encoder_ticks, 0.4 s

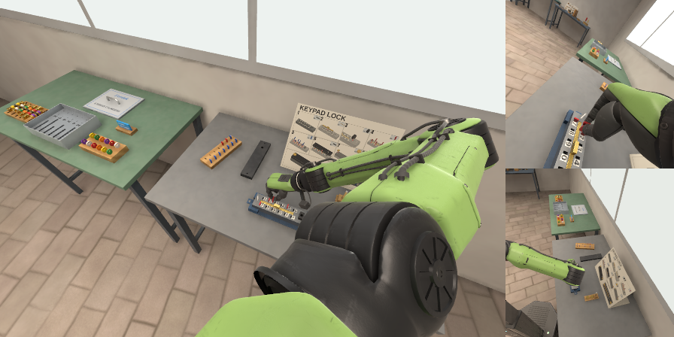R joints -51 77 109 -9 67, 327 -393 132, 8 3 -100, 97 24 9, 0, tips 15 38 124, 16 53 125, 6 45 65, -10 43 57. Torso joints 904. Base. Head -46 52. Camera 103 -54 803, 43 -45 -78, -72 -70 0
1465,2921,3288,1944,2806,0,15,38,124,16,53,125,6,45,65,-10,43,57,904,0,0,2048,1527,2635

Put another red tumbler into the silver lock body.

1465,2919,3286,1946,2803,0,16,44,122,17,47,123,6,45,64,-10,43,57,887,0,0,2048,1527,2635
